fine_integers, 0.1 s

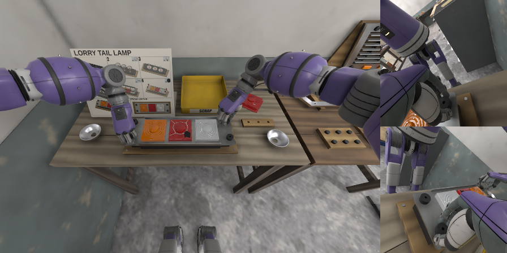R 471 -157 58, 0 1 -100, -57 82 0, 19, tips 17 30 124, 24 64 125, 6 63 124, -10 41 62. L 388 236 57, 0 0 -100, 95 30 0, 19, tips 14 -30 123, 23 -64 125, 6 -63 124, -10 -40 62. Base. Head 0 54. Camera 112 0 513, 58 0 -81, 0 -100 0
47082,-15681,5786,-9444,29943,80,1856,1730,2975,12396,2390,6366,12522,629,6296,12418,-1005,4058,6247,38802,23612,5747,-18558,-25321,-49,1862,1425,-2974,12340,2337,-6383,12453,555,-6287,12396,-1003,-4032,6235,0,0,0,-10,9483

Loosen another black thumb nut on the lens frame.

47082,-15496,5786,-16894,26512,-45,385,1614,5145,11697,2162,5263,12123,618,5398,12119,-1006,4059,6011,38702,23698,5847,-11516,-29252,71,362,1733,-4978,11665,2171,-5357,12153,624,-5477,12171,-1003,-4032,5997,2,-9,1,-5,9457
